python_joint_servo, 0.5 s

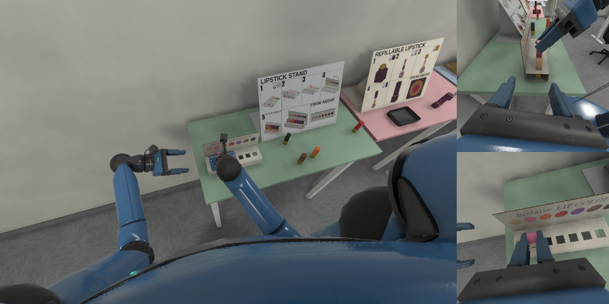R joints -27 -8 120 -18 -74 -155, 489 -78 106, 67 1 -75, 2 -100 0, 18. L joints 7 9 88 64 -96 83, 503 70 97, 7 -89 -45, -98 1 -17, 69. Torso joints 737. Base. Camera 96 -17 797, 50 -13 -86, -24 -97 0
right.servo_j([-0.479, -0.140, 2.101, -0.313, -1.300, -2.703])
right.gripper.move(0.018)
left.servo_j([0.130, 0.153, 1.529, 1.114, -1.669, 1.452])
left.gripper.move(0.069)
torso.move(0.737)
base.move(0.000, 0.000, 0.000)

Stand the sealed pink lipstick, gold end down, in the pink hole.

right.servo_j([-0.480, -0.146, 2.084, -0.315, -1.277, -2.695])
right.gripper.move(0.011)
